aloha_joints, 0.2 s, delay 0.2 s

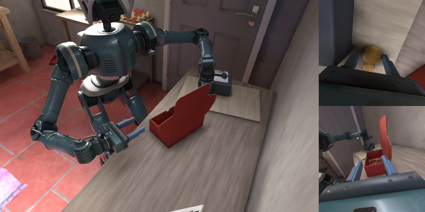R joints 33 43 -20 93 -47 73 -69, 472 -158 156, 2 100 -2, 100 -2 0, 55. L joints 82 67 -84 113 -102 87 -101, 440 322 26, 13 8 -99, 54 -84 1, 64. Torso joints 279. Base. Camera 947 -454 742, -57 49 -66, 64 77 2
[1.426, 1.169, -1.472, 1.966, -1.786, 1.523, -1.766, 0.58, 0.569, 0.756, -0.348, 1.621, -0.819, 1.271, -1.196, 0.50, 0.279, 0.000, 0.000, 0.000]

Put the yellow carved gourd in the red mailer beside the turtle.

[1.424, 1.168, -1.473, 1.966, -1.788, 1.521, -1.765, 0.55, 0.570, 0.756, -0.348, 1.620, -0.820, 1.271, -1.196, 0.50, 0.278, 0.000, 0.000, 0.000]
